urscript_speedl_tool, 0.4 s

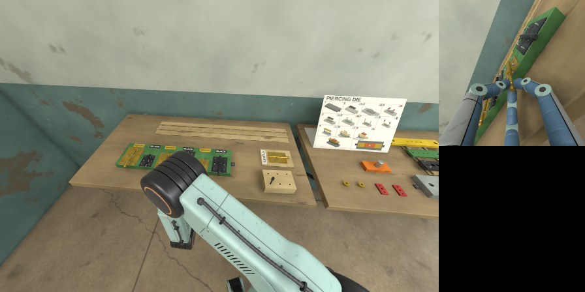R -100 651 405, 11 10 99, -2 100 -10, 7, tips 0 -11 146, 10 6 147, -10 6 146. Base. Head -12 46. Camera 1538, 0 72 70, 100 0 0

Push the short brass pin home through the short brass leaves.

speedl(in_tool([0.000, -0.011, 0.078, -0.23, 0.01, -0.01]), a=5)
rq_move(255)
set_thumb([0.000, 0.000, 0.000])
set_index([0.000, 0.000, 0.000])
set_middle([0.000, 0.000, 0.000])
set_base([0.000, 0.000, 0.000])
set_head([0.00, 0.00])
